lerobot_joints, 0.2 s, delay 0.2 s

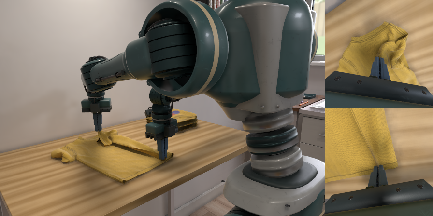R joints 69 10 -98 105 -113 85 91, 316 33 824, 0 0 -100, 11 -99 0, 2. L joints 77 3 -80 31 75 -83 -10, 629 111 867, 1 1 -100, -61 -79 -1, 2. Torso joints 404. Base. Camera -305 561 1186, 74 -63 -23, -65 -76 -2
{"right_j1.pos": 69.2, "right_j2.pos": 10.3, "right_j3.pos": -97.8, "right_j4.pos": 105.3, "right_j5.pos": -112.6, "right_j6.pos": 84.9, "right_j7.pos": 91.1, "right_grip.pos": 2, "left_j1.pos": 77.1, "left_j2.pos": 3.4, "left_j3.pos": -79.8, "left_j4.pos": 30.8, "left_j5.pos": 74.7, "left_j6.pos": -83.4, "left_j7.pos": -10.4, "left_grip.pos": 2, "t1.pos": 403.8, "forward.pos": 0.0, "left.pos": 0.0, "turn_left.pos": 0.0}

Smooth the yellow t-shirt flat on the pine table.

{"right_j1.pos": 70.2, "right_j2.pos": 11.4, "right_j3.pos": -96.9, "right_j4.pos": 106.8, "right_j5.pos": -111.6, "right_j6.pos": 85.7, "right_j7.pos": 91.1, "right_grip.pos": 3, "left_j1.pos": 78.8, "left_j2.pos": 3.7, "left_j3.pos": -79.1, "left_j4.pos": 33.1, "left_j5.pos": 74.8, "left_j6.pos": -85.7, "left_j7.pos": -10.9, "left_grip.pos": 3, "t1.pos": 403.8, "forward.pos": 0.0, "left.pos": 0.0, "turn_left.pos": 0.0}
